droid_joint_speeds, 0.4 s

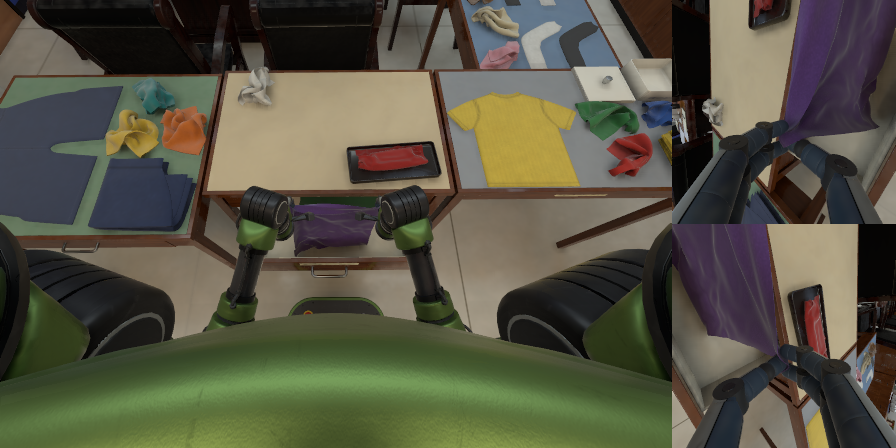R joints -19 -17 132 2 -112 24, 415 -131 929, 67 0 -74, 74 -9 67, 0, tips 0 -5 146, 12 4 147, -12 3 147. L joints -18 -18 133 2 -112 23, 414 137 928, 67 0 -74, -74 -9 -67, 0, tips 0 6 146, 12 -4 148, -12 -1 147. Torso joints 659. Base. Head 0 69. Camera 87 0 1638, 36 0 -93, 0 -100 0

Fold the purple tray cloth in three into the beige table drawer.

[0.07, 0.13, -0.21, 0.02, 0.01, -0.06, 1.00, 0.000, 0.000, 0.000, 0.000, 0.000, 0.000, 0.000, 0.000, 0.000, 0.06, 0.13, -0.21, 0.02, 0.02, -0.06, 1.00, 0.000, 0.000, 0.000, 0.000, 0.000, 0.000, 0.000, 0.000, 0.000, 0.000, 0.000, 0.000, 0.000, 0.00, 0.00]
